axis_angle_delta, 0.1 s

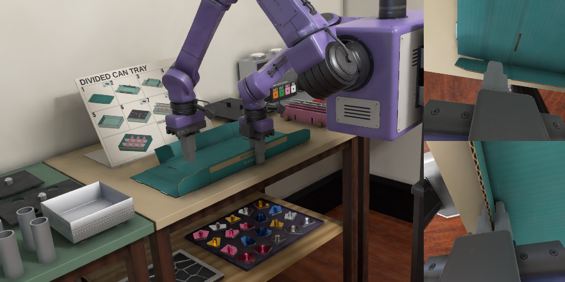R 389 114 816, 1 0 -100, 100 -7 1, 6. L 432 336 886, 0 0 -100, -6 -100 0, 0. Base. Camera -491 1124 1335, 69 -65 -32, -71 -70 -9

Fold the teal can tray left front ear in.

right position: 0.1 0.0 -0.7; rotation: -0.65 0.69 -0.31 0.2; gripper: 0.4
left position: -5.2 2.2 -0.9; rotation: 0.09 0.99 0.13 0.5; gripper: 0.0
base: 0.0 0.0 0.0
